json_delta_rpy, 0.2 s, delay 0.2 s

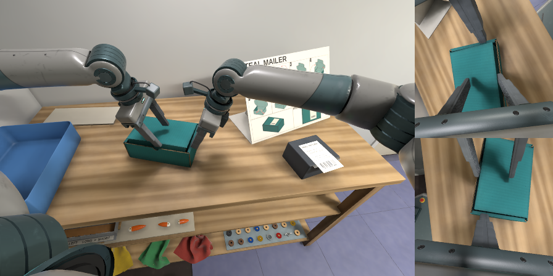R 501 248 86, -7 35 -93, 97 22 1, 0. L 480 362 110, 29 -15 -95, -94 -21 -26, 71. Base. Head 24 44. Camera 128 47 530, 66 28 -70, 40 -92 1

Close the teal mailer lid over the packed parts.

{"left": {"position": {"x": 10.6, "y": 2.1, "z": 21.9}}}
